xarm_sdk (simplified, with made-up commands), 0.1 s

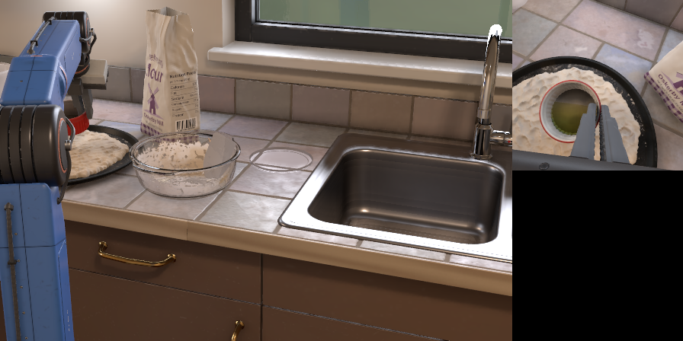R 905 217 1011, 53 24 -81, 35 -94 -5, 7. Camera -533 -702 1558, 87 30 -39, 33 -94 0
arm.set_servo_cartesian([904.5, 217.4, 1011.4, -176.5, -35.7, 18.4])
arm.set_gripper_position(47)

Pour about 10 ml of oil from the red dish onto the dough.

arm.set_servo_cartesian([903.3, 220.4, 1016.3, -177.6, -39.2, 20.6])
arm.set_gripper_position(0)
